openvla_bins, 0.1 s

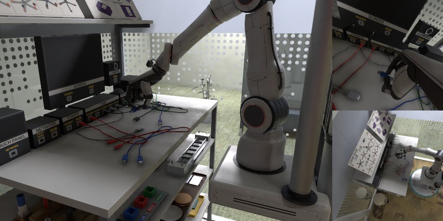R -129 -1 1214, -12 99 11, -80 -16 58, 1, tips 24 50 154, 27 81 156, 9 64 89, -14 61 80, -31 59 72. Base. Camera 415, -1 -95 -30

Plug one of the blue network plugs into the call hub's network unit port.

124 128 128 129 138 130 0 128 128 128 128 128 128 128 128 128 128 128 128 128 128 128 128 128 128
